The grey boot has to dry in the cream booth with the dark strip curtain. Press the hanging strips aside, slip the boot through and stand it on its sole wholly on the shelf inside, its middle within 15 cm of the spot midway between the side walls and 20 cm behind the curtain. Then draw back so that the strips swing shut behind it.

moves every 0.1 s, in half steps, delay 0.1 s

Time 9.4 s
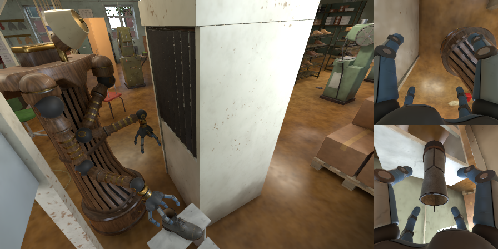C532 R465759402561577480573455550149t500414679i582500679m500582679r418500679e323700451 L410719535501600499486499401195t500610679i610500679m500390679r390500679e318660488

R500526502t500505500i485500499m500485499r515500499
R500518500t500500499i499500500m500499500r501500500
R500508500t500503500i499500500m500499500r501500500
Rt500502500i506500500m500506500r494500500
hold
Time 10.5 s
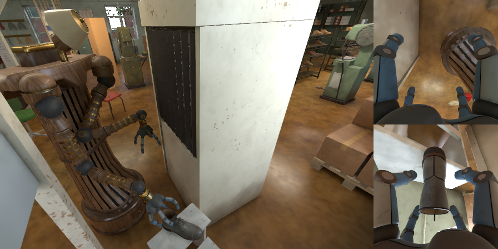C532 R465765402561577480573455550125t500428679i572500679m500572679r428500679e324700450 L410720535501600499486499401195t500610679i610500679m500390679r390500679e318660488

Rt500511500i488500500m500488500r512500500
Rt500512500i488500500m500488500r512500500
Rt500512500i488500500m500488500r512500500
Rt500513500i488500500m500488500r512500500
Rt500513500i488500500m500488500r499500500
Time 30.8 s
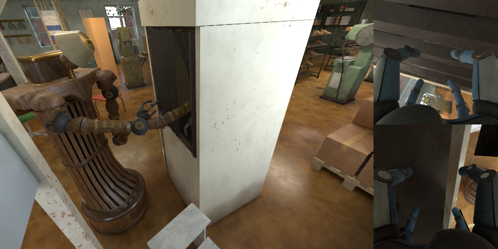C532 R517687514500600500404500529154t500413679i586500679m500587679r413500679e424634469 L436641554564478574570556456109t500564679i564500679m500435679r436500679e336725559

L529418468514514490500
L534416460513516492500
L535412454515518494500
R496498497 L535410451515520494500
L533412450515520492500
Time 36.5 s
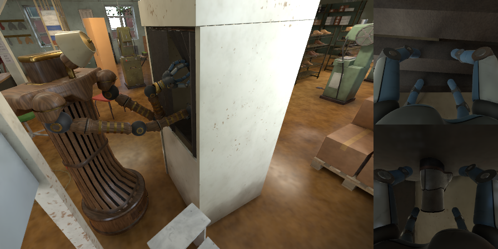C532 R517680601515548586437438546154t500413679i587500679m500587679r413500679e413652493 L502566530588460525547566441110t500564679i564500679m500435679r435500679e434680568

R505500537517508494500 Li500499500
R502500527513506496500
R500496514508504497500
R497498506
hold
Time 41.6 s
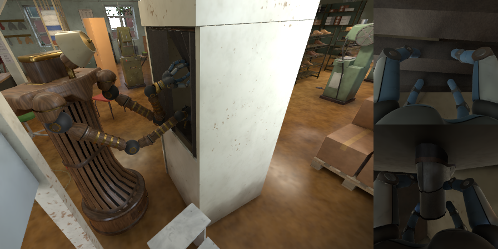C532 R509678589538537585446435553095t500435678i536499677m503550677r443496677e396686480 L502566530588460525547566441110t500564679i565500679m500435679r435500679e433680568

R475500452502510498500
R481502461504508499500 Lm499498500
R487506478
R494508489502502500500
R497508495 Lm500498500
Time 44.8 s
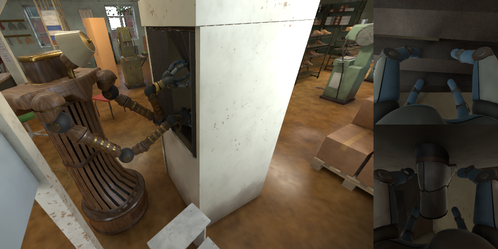C532 R503679577546536581451434557146t500418679i582500679m500583679r417500679e387697474 L502566530588460525547566441110t500564679i565500679m500435679r435500679e433680568

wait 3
Li500498501
hold
R498498500
hold
R498498500 Li499499500
R498498500 Li499499499
Lm500499501
hold
R498498500498500502500
R500500500 Li499500500
R505496497496500501500
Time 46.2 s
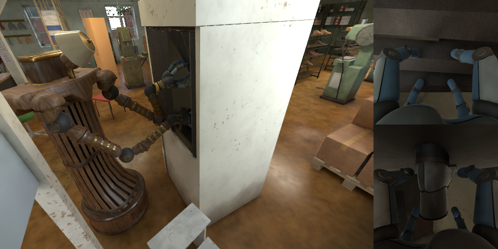C532 R503679577546537581451434558146t500418679i582500679m500583679r417500679e388697474 L502566530588460525547566441110t500564679i565499679m500435679r435500679e433680568

R505484493491500505500
R504470486487500508500
R505460482482498510500 Li498500500m500499500
R507456479480498509500
R507456477482500510500
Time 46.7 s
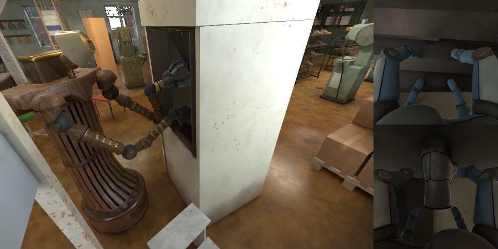C532 R505673574543548576455438564146t500418679i582500679m500583679r417500679e394690475 L502566530588460525547566441109t500564679i565500679m500435679r435500679e433680568

R506462475484504510500
R507476467487510508500
R509492455491518505500 Lm499499499
R512508445498528502500
R511518437500534498500
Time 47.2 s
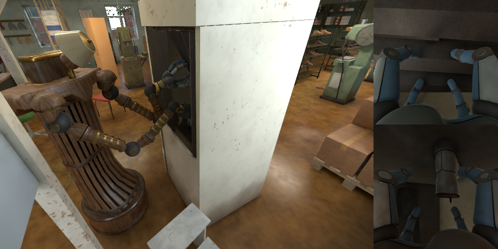C532 R509669562548560564469443576146t500418679i582500679m500583679r417500679e400685474 L502566530588460525547566441110t500564679i565500679m500435678r435500679e433680568

R510522431503534496500
R502524430503532496500
R488522430503530496500 Lm500499501
R470518431503524496500
R447516434505516495500
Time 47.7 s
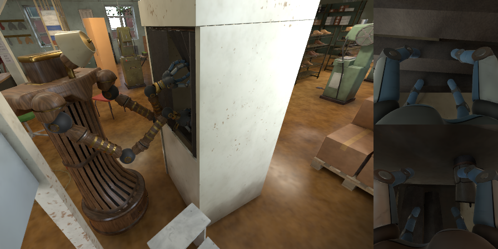C532 R509674545565557550489442581146t500418679i582500679m500583679r417500679e391695470 L502566530588460525547566441110t500564679i565500679m500435678r435500679e433680568

R430512439505508493500
R417510442505504491500
R413508443505502491500
R413510445505500491500
R413508445505500493500
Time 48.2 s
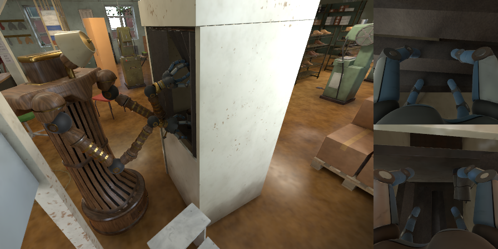C532 R489677528573549548490438578146t500418679i582500679m500583679r417500679e370711462 L502566530588460525547566441109t500564679i565500679m500435679r435500679e433680568

R413508445505500493500
R413508443505500493500
R413508445505500491500
R415508447505500491500
R422508450505502493500
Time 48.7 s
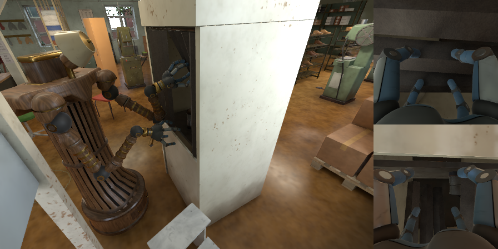C532 R466680513577541550485436575146t500418679i582500679m500583679r417500679e343722457 L502566530588460525547566441109t500564679i564500679m500435679r435500679e433680568

R437506459505500495500 L498498500
R459502476
R478502487500500498500
R491500495 Li500499500
hold
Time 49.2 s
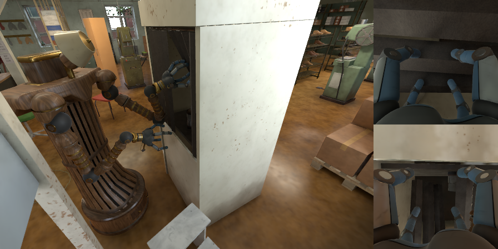C532 R454681504578537550484434574146t500418679i582500679m500583679r417500679e324725455 L502566529588460525547566441109t500564679i564500679m500435679r435500679e433680568

R498498502
hold
hold
Li500499500
R498500502
Li501500500
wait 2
L498498498
L497500495
L487500494
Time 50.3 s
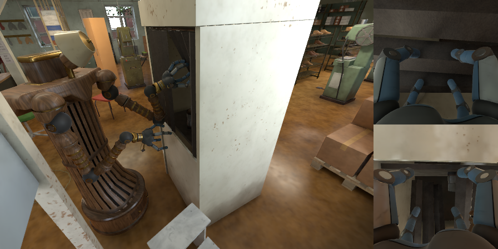C532 R454681505578537550484434574146t500418679i582500679m500583679r417500679e323725455 L502566529588460525547566441110t500564679i565500679m500435679r435500679e433680568

L475498492
L467496491500500498500
L465494489m499498500
L465496489500500498500
L463496489501500496500m500499500
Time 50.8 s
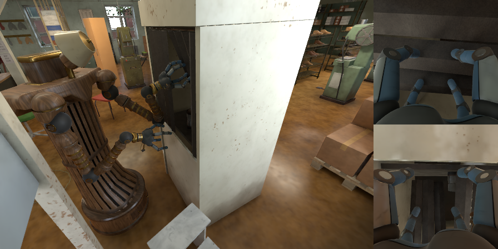C532 R454681505578537550484434574146t500418679i582500679m500583679r417500679e323725455 L496566527588459525547566441110t500565679i565500679m500435679r435500679e433681566

L463496489m501501500e499502494
L463496489
L463494489500500498500
L465496489501500496500
L465496489
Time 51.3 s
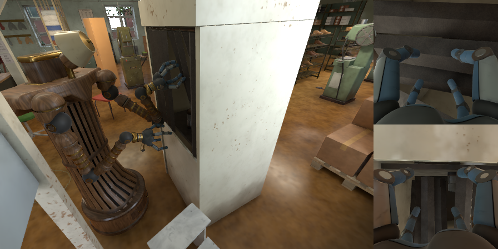C532 R454681505578537550484434574146t500418679i582500679m500583679r417500679e323726455 L486565524587457524548565441110t500565679i565500679m500435679r435500679e432682562

L463496489
L463496489500498498500r500499499
L464496487501498496500e499498492
L464496487
L463496491500500498500r499500500
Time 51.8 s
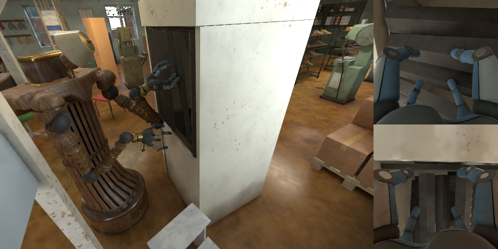C532 R454681505578537550484434574146t500418679i582500679m500583679r417500679e323725455 L476564520586455525550564442110t500565679i565500679m500435679r436500678e431681558

L463496489500500498500
L461496488501500496500
L455496489503500494500
L449496493503500492500e497504493
L442494494503500490500e497506495
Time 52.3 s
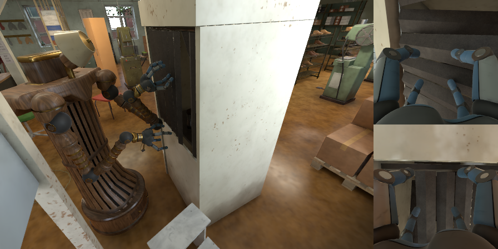C532 R454681505578537550484434574146t500418679i582500679m500583679r417500679e323725455 L467564517585452524552563442110t500565679i565500679m500435679r435500678e430682554

L438494495504498488500e493508495
L442496496504498488500e488510496
L450498495501500490500e490510497
L464496497501500494500e496508499
L480496499501500496500
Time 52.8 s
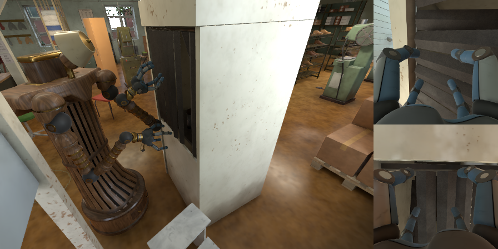C532 R454681505578537550484434574146t500418679i582500679m500583679r417500679e324726455 L452563516580444523557560444110t500565679i565500679m500435679r435500678e429684552

L492498501
hold
hold
L503498496500502500500
L507496491497508504500
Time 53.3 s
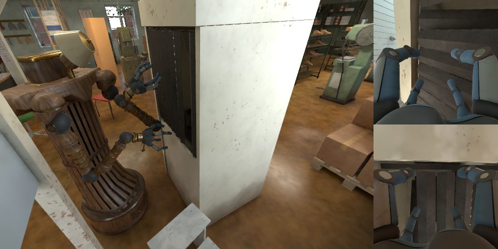C532 R454681505578537550484434574146t500418679i582500679m500583679r417500679e323725455 L449562515579443522558559444110t500565679i565500679m500435679r435500678e428684552

L512494484495516505500
L518490474493522507500
L521488467491528509500
L524488463488532510500e512480486
L525488463490532511500
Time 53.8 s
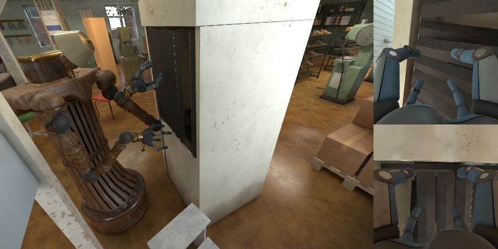C532 R454681505578537550484434574146t500418679i582500679m500583679r417500679e323725455 L454561509585448512545558432110t500565679i565500679m500435679r435500678e430682549

L525486463490532511500
L525486463490534513500
L527486464490534513500
L527486464488534510500
L527486464488534510500e507490505
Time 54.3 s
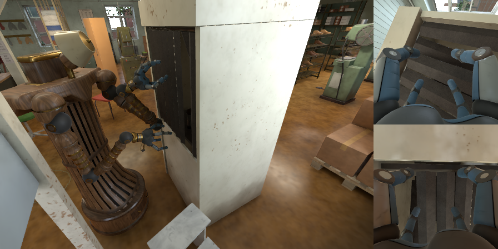C532 R454681505578537550484434574146t500418679i582500679m500583679r417500679e324726455 L463558498590458490515554417110t500565679i565500679m500435679r435500678e433676545

L528486462490534511500e511492510
L527488464490534511500e509492507
L527488464490534511500e507494507
L529486466491532509500e505494509
L530488474491528509500e504498515
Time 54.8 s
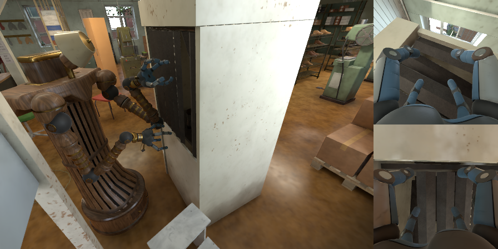C532 R454681505578537550484434574146t500418679i582500679m500583679r417500679e324726455 L471555486587466465483545412110t500565679i565500679m500435679r435500678e435673545

L533490482493524507500
L539492497495516503500
L545496512498510502500
L545498523
L545500527
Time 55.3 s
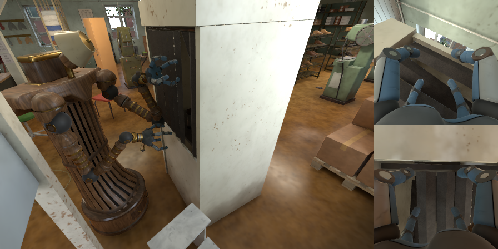C532 R454681505578537550484434574146t500418679i582500679m500583679r417500679e323725455 L482553482581468452464538415110t500565679i565500679m500435679r435500678e436673549

L541498524
L537498522m499500500e504502527
L524500516e503502521
L511500510e500502512
L502498502
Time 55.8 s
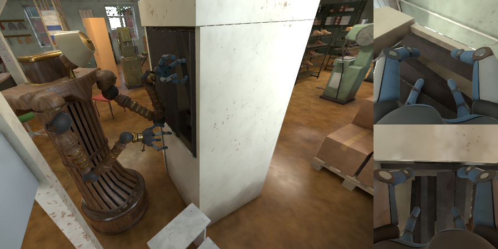C532 R454681505578537550484434574146t500418679i582500679m500583679r417500679e324726455 L493553489581468451464538415109t500565679i565500679m500436679r435500678e437673556

hold
Lm500499500
hold
L498498502
L501498504
L505498505
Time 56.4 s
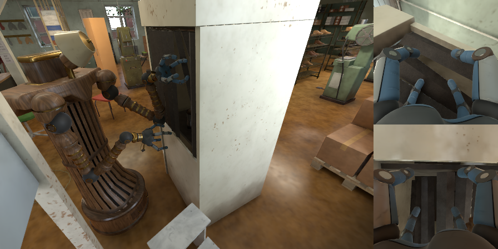C532 R454681505578537550484434574146t500418679i582500679m500583679r417500679e323726455 L493553489581468451464538415109t500565679i565500679m500436679r435500678e437673556

L507498505m500498500
L507498505
L507498507
L507498507
L507498505
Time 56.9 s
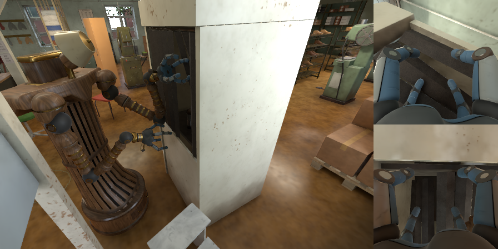C532 R454681505578537550484434574146t500418679i582500679m500583679r417500679e323726455 L496553490581468451464538415109t500565679i565500679m501436679r435500678e437673558

L507498505m499498500
L507498507
L509500507
L507500505m498497500
Lm498496500
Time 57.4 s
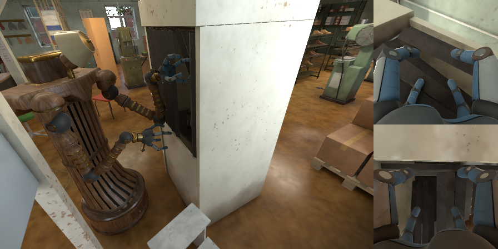C532 R454681505578537550484434574146t500418679i582500679m500583679r417500679e323726455 L499553492581468451464538415108t500565679i565500679m501437679r435500678e437673559

hold
Lm498496500
hold
Lm498496500
L494498499
L490498497
L483498493m499496501
L477498491
